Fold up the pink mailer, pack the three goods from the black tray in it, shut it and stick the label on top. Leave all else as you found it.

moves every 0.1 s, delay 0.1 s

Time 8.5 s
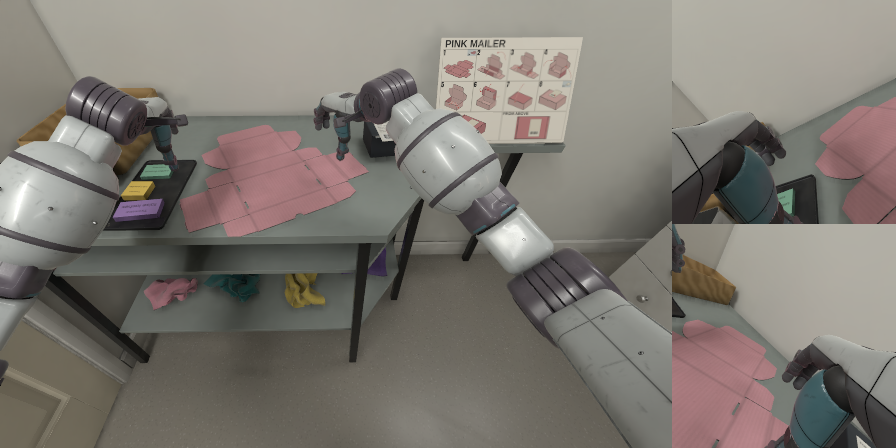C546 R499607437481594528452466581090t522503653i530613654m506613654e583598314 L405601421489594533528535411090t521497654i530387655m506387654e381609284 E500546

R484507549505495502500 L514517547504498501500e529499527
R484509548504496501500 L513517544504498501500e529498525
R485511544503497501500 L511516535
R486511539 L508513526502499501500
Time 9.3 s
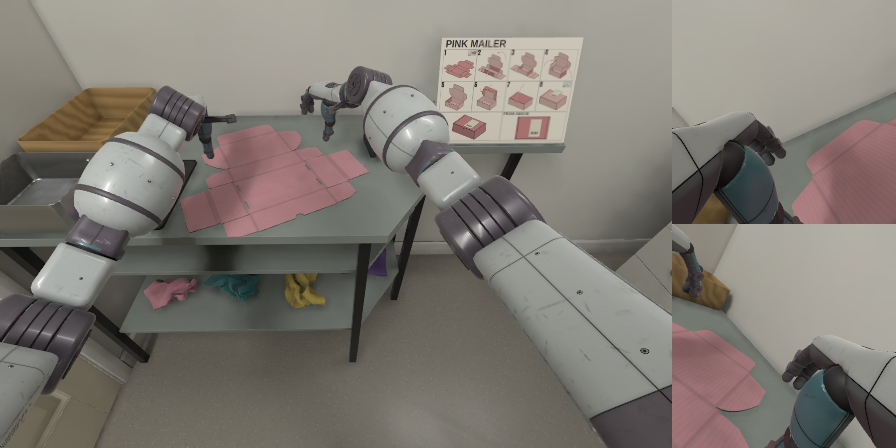C546 R490613467476592532446460574090t522503653i530613654m506613654e558581326 L413611446486592538532540414090t521497654i530387655m506387654e397608297 E500546

hold
hold
L499501500
hold
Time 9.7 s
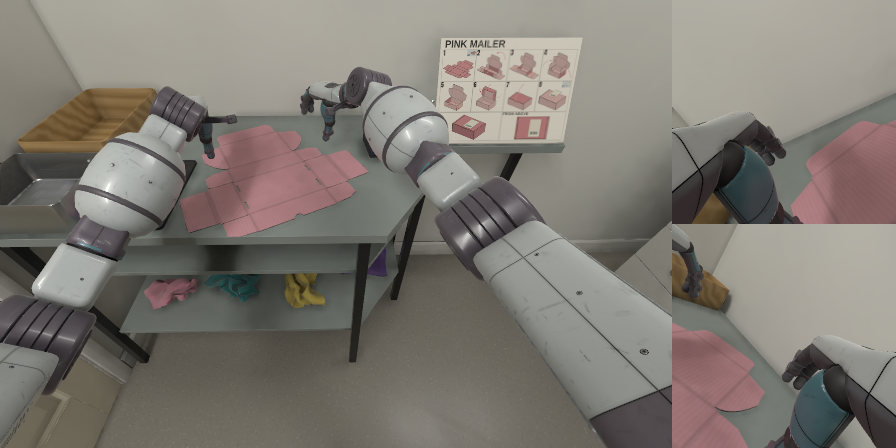C546 R490613467476591533446460574090t522503653i530613654m506613654e558581326 L413611446486591538531541414090t521497654i530387655m506387654e396608297 E500546

hold
hold
L499500500
hold
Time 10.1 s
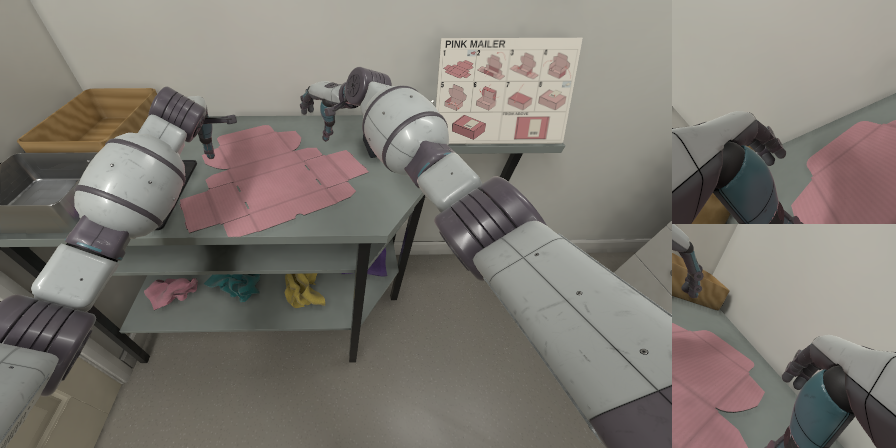C546 R489613467476591533446460574090t522503653i530613654m506613654e558581326 L413611446486591538531541414090t521497654i530387655m506387654e396608297 E500546

hold
hold
R500512500 L500512499
R500524500 L500524499
